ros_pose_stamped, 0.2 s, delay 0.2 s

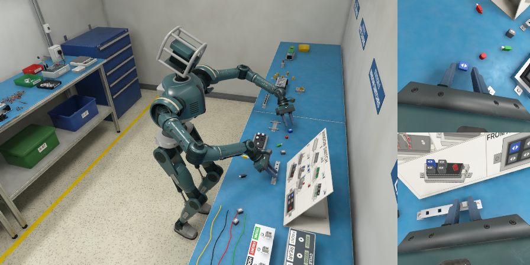R 620 -129 38, 71 8 -69, 12 -99 1, 20. L 586 329 48, 48 -48 -73, -70 -72 1, 37. Base. Camera 822 -1228 1101, -41 70 -59, 89 46 -6
right_pose: {position: {x: 0.6202, y: -0.1294, z: 0.0379}, orientation: {x: -0.919, y: -0.057, z: -0.390, w: 0.019}}
right_gripper: {position: 0.0200}
left_pose: {position: {x: 0.5859, y: 0.3289, z: 0.0476}, orientation: {x: 0.863, y: -0.347, z: 0.337, w: 0.142}}
left_gripper: {position: 0.0370}
base: {forward: 0.0000, left: 0.0000, turn_left: 0.000}

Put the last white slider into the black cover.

right_pose: {position: {x: 0.6201, y: -0.1292, z: 0.0383}, orientation: {x: -0.920, y: -0.056, z: -0.388, w: 0.022}}
right_gripper: {position: 0.0080}
